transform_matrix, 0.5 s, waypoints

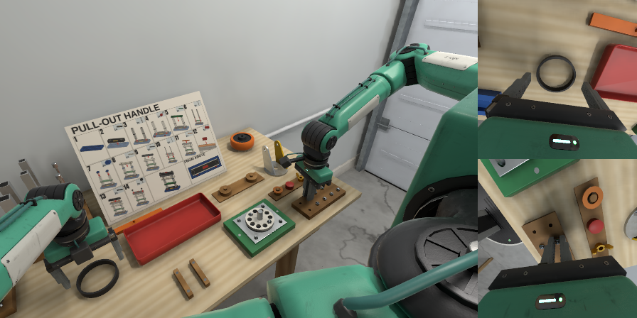R 438 -138 33, 1 0 -100, 97 -25 1, 11. L 595 445 47, 0 -1 -100, -4 -100 1, 106. Base. Camera 103 403 598, 64 -51 -58, -64 -77 -2
right matrix: 0.254 0.967 0.005 0.438 0.967 -0.254 0.000 -0.138 0.002 0.005 -1.000 0.033; gripper: 0.011
left matrix: 0.999 -0.042 0.002 0.595 -0.042 -0.999 -0.010 0.445 0.002 0.010 -1.000 0.047; gripper: 0.106
base: 0.000 0.000 0.000

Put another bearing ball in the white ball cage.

right matrix: 0.254 0.967 0.005 0.434 0.967 -0.254 0.000 0.023 0.001 0.005 -1.000 0.092; gripper: 0.000
left matrix: 0.999 -0.042 0.002 0.595 -0.042 -0.999 -0.010 0.446 0.003 0.010 -1.000 0.047
